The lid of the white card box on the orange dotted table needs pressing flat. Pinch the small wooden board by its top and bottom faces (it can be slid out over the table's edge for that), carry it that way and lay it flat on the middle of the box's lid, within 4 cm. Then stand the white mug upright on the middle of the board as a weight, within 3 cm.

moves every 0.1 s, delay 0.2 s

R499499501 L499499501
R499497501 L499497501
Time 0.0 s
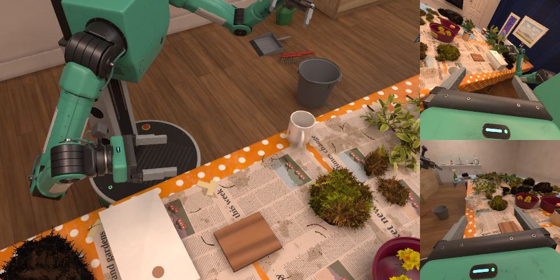C549 R479654372595519525529481406110e380716394 L564640498469522407410463521110e536696591

R499492501e500493499 L499493501e500494500
R499486501e500486500 L499487502e499487500
R499480501e500481500 L499480502e499481500
R499476501e501478498 L499476502e501478499
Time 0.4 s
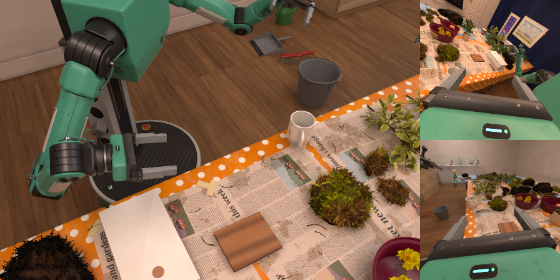C549 R479652372595519525529481406110e380715394 L564638498469522407410463521110e536695591

R499473501e501476496 L499473501e502476499
R500474501e501476496 L499474501e502476499
R500477502e501478498 L499477501e501478499
R499480502e500480501 L500480501e500480499
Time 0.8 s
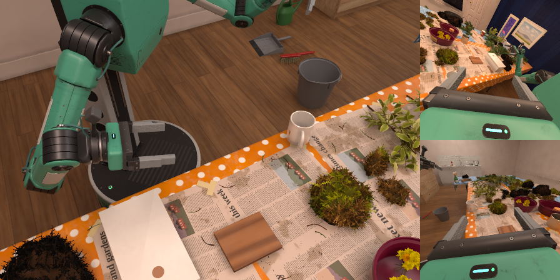C549 R479642372595519525529481406110e380705393 L564627498469522407410463521110e536686591

R499480501e500480501 L500480501e499480500
R499477501e500478499 L499478501e500479500
R499477501e501478499 L499477502e500479499
R499478501e500479500 L499478502e500479499
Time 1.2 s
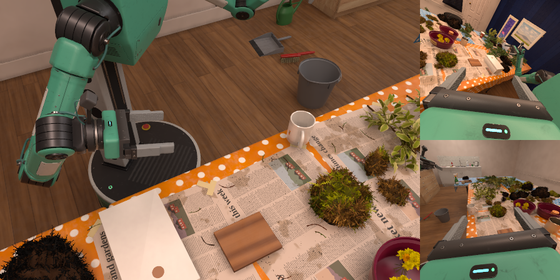C549 R479633372595519525529481406110e380696393 L564618498469522407410463521110e536676591

R499479501e500479500 L499479501e500479500
R499479502e500479500 L499479501e500480500
R499478502e501479500 L499479501e500480500
R499478501e501479500 L499479502e500480500
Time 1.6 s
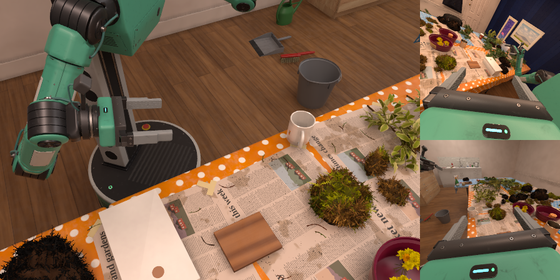C549 R479623372595519525529481406110e380687393 L564609498469522407410463521110e536667591

R499481501e500480501 L499481502e499481500
R499486501e499484504 L499486501e497485500
L499493501
hold
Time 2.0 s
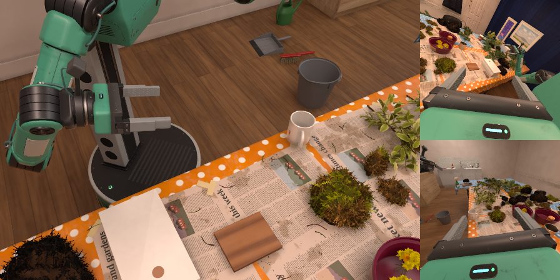C549 R479615372595519525529481406110e380678393 L564601498469522407410463521110e536658591

hold
R500497501
hold
hold
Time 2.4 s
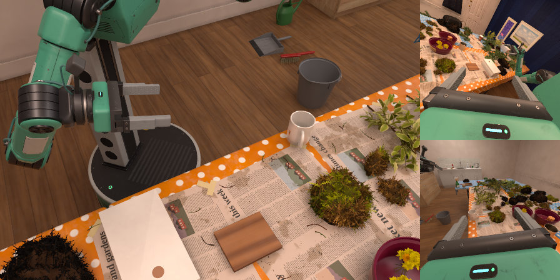C549 R479614372595519525529481406110e380676394 L564600498469522407410463521110e536656591

R502499500501500501500
R508499497502500502500
R518499492505501503500
R529500488508501506500
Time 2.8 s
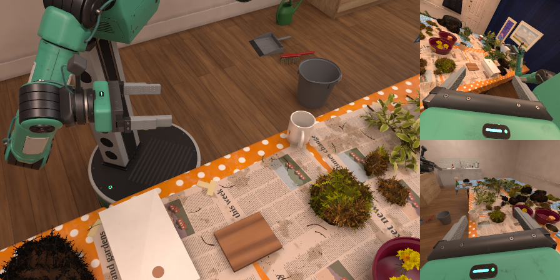C549 R480614372595520525529483406110e380676394 L564600498469522407410463521110e536656591

R538502485511501508500
R545504483513501510493
R548508486513502511500
R549513491511503512493
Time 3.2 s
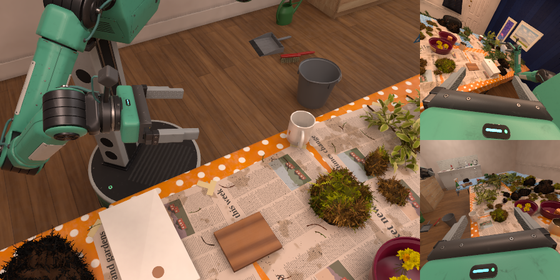C549 R494615366593525527529498404110e383668384 L564600498469522407410463521110e536656591

R548520496510504513500
R547525500508505513497
R544530504507505513500
R540534507505506514500
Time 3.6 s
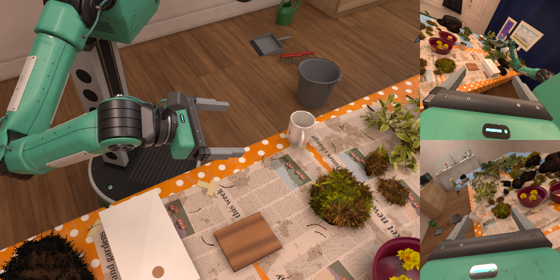C549 R516623362588538529523520405094e390652369 L564600498469522407410463521110e536656591

R535538509503507514500e525476485
R531542510502507513500e530495493
R527546511501507512500e532509499
R524548511499508512500e532517503
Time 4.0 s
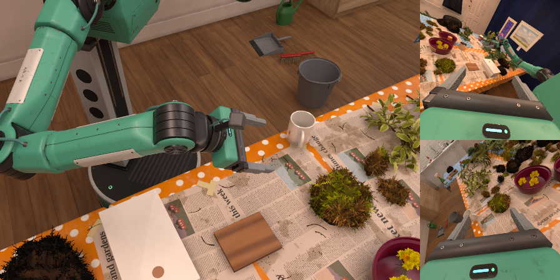C549 R533639364581554524509529405094e398638361 L564600498469522407410463521110e536656591

R520550510497508512500
R515551507496509511500
R510553504495509510500
R506554501494509510500
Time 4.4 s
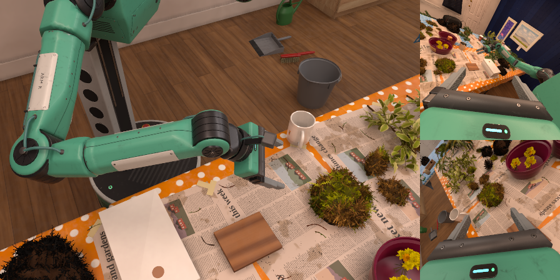C549 R543661367572568514492528404094e411644361 L564600498469522407410463521110e536656591

R502554498493510509500
R499553495492510508500
R494552490491509508500
R490551485490509507500
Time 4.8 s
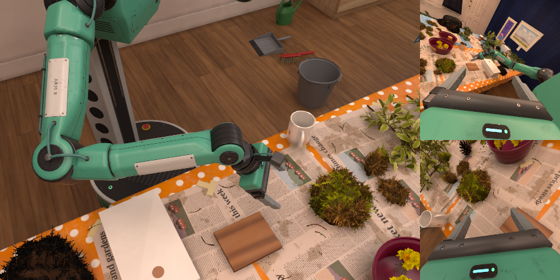C549 R545685367563578497475517405094e418652365 L564600498469522407410463521110e536656592

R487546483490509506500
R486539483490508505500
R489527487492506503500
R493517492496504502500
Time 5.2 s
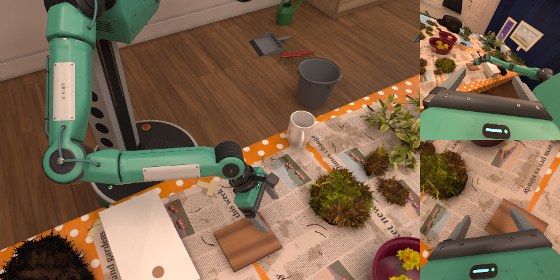C549 R541706360553582478462500408094e419659370 L564600498469522407410463521110e536656592

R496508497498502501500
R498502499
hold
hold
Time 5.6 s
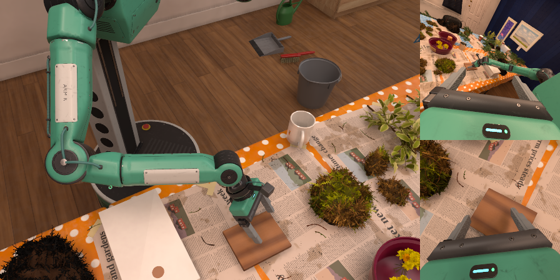C549 R539714356550582470457493410094e419662372 L564600498469522407410463521110e536656592

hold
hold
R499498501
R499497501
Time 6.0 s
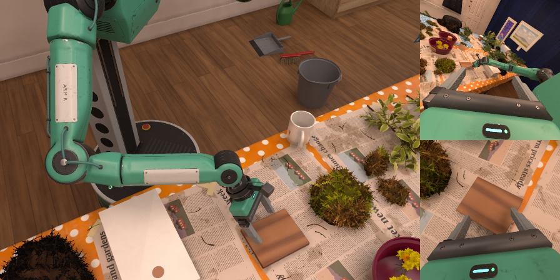C549 R539713356550582470457493410094e419662372 L564600498469522407410463521110e536656592

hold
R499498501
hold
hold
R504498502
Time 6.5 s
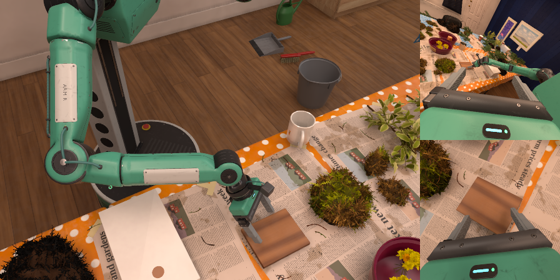C549 R539713356550582470457493410094e418662372 L564600498469522407410463521110e536656591

R509498502
R519497503
R527495505
R532495506
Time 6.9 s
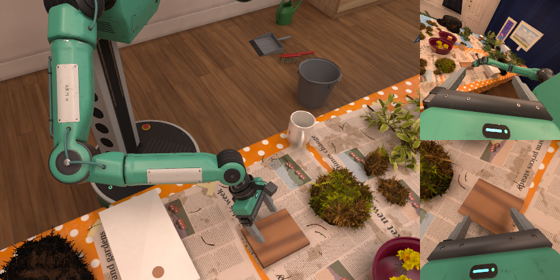C549 R542713356550582470457493410094e420662372 L564600498469522407410463521110e536656592

R531497505
R523502504500499500500
R512509503
R504514502
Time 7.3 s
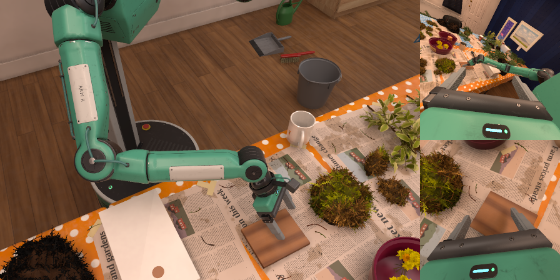C549 R555712358550582471457493410094e433665376 L564600498469522407410463521110e536656591

R500516501
R499514500
R499510500
hold
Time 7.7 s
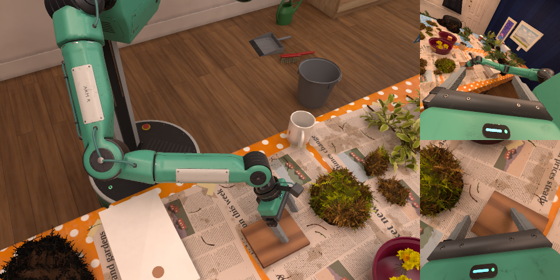C549 R557718359550582471458493409094e437667379 L564600498469522407410463521110e536656592

hold
hold
R499504502
hold
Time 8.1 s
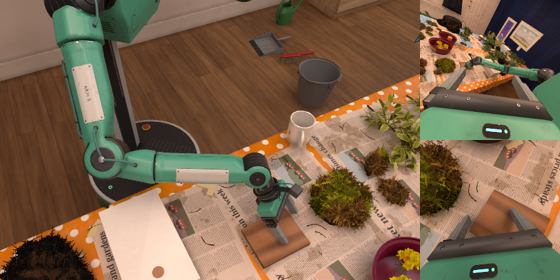C549 R557719358550581470458492410094e437668379 L564600498469522407410463521110e536656592

R498504506
R496504512
R492505522
R490505530
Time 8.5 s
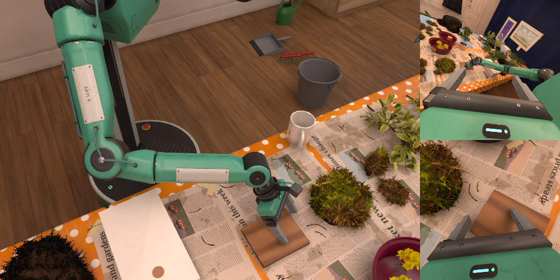C549 R557719359550581469458492410094e437668379 L564600498469522407410463521110e536656591

R491505538502496501500
R493505543502492500500
R495504546502491500500
R497504547503491500500
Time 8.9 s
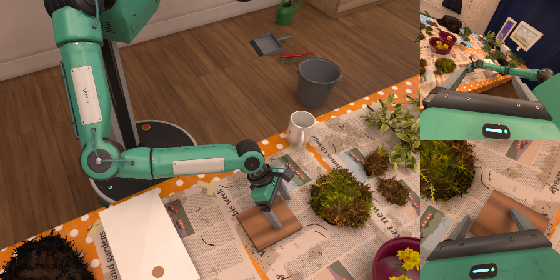C549 R554719372551581471462491408095e434670381 L564600498469522407410463521110e536656591

R497504544503489501500
R495504539503486501500
R494504530503484500500
R493504522502482500500
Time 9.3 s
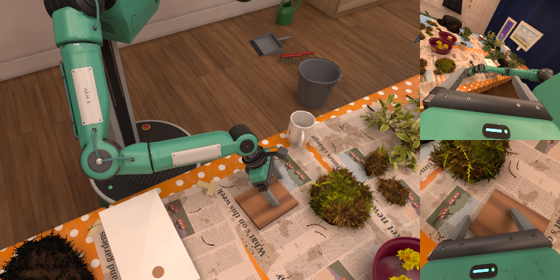C549 R553719390555581479476491403095e432673382 L564600498469522407410463521110e536656591

R493504517502481501500
R492504513502481501500
R492504511502480501500
R491504509502480501500
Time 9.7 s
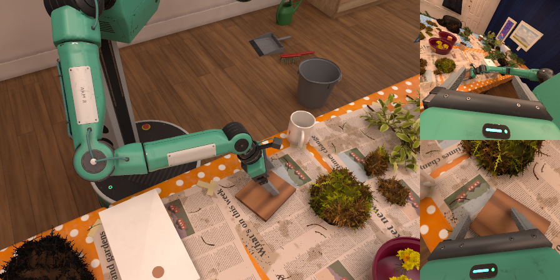C549 R551719399558581494502491400095e429670379 L564600498469522407410463521110e536656591

R491504507502480501500
R490504506501480501500
R490504505501481501500
R490504505501481501500
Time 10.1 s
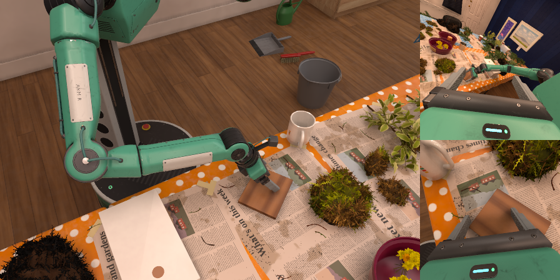C549 R548719402557581511530492405095e427664374 L564600498469522407410463521110e536656591

R489504504501480501500
R489504503501480501500
R490504502501480502500
R490504502501480502500
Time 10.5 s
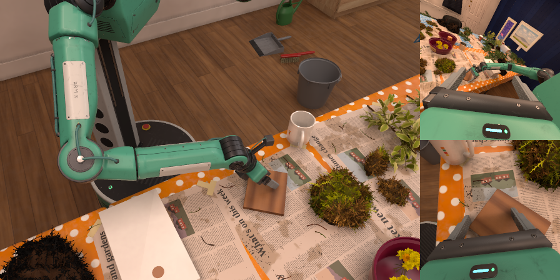C549 R544719403552581526555492417095e426659370 L564600498469522407410463521110e536656591

R489504502501481501500
R489504502501481501500
R489504501500480502500
R489504502500481502500
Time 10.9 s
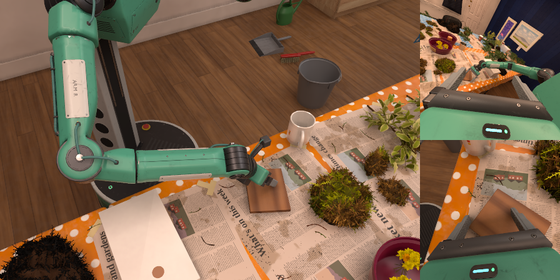C549 R541719403543581540575492435095e427656368 L564600498469522407410463521110e536656591

R491503502500485502500
R493503502501489502500
hold
hold
